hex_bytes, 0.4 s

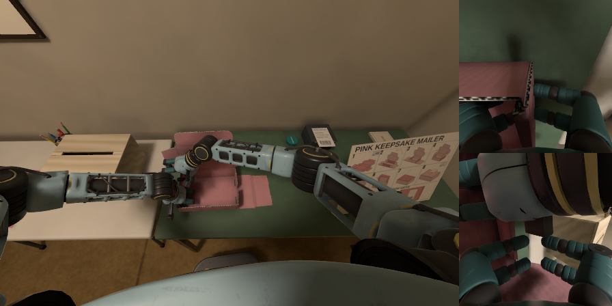R -216 597 308, -66 75 -5, -75 -66 -5, 14, tips 19 -15 109, 19 15 109, -19 15 109, -19 -15 109. L -201 693 248, 0 99 17, -100 1 -3, 3, tips 19 2 105, 19 -17 108, -19 -16 106, -19 3 104. Base. Head -8 55. Camera 702, 0 82 57, 100 0 0

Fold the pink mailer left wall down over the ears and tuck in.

7FD7D18537EB8047FEDEB800800800800800800800800800800800800800804801800800800FFF800800800800800800800800800800800800800800800800800
